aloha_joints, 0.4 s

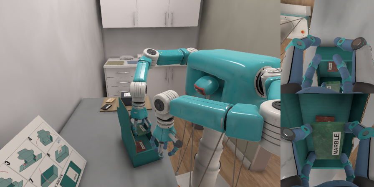R joints 97 15 -97 66 105 -70 -75, 490 15 910, 0 0 -100, -79 62 0, 73, tips 0 -41 123, 43 0 123, 0 45 123, -40 0 123. L joints 78 56 -76 106 -92 83 116, 447 215 937, 0 1 -100, 63 77 0, 36, tips 0 25 123, 24 0 123, 0 -25 123, -25 0 123. Torso joints 458. Base. Camera 647 620 1374, -24 -89 -40, -96 27 -1
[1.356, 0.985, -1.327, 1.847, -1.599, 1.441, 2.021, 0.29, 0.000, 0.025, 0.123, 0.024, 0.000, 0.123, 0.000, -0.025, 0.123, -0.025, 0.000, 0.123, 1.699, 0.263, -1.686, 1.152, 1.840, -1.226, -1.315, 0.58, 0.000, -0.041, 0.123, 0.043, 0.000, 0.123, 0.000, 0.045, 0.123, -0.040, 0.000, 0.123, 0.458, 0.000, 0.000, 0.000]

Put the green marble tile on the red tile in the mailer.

[1.357, 0.986, -1.326, 1.849, -1.597, 1.442, 2.021, 0.29, 0.000, 0.025, 0.123, 0.025, 0.000, 0.123, 0.000, -0.025, 0.123, -0.025, 0.000, 0.123, 1.594, 0.113, -1.751, 0.938, 1.816, -1.154, -1.361, 0.46, 0.000, -0.023, 0.118, 0.015, -0.002, 0.116, 0.001, 0.018, 0.117, -0.014, -0.002, 0.116, 0.457, 0.000, 0.000, 0.000]
